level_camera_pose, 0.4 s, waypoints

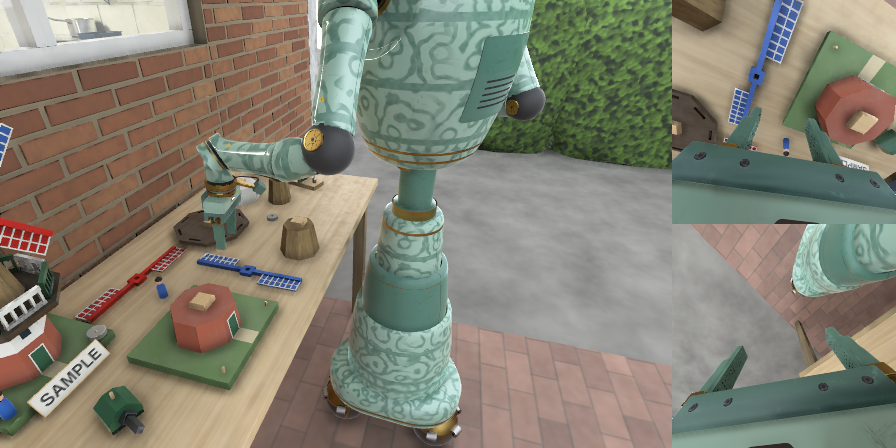R 368 444 1270, 0 100 -1, -74 0 -67, 110. L -268 497 774, -7 100 0, -11 -1 -99, 62. Base. Camera 1402, 0 51 86, 100 1 0
R592611567500600499426500433110 L433624444493600500489499401062 B500500500

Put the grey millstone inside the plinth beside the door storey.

L435625458491600500447495415059
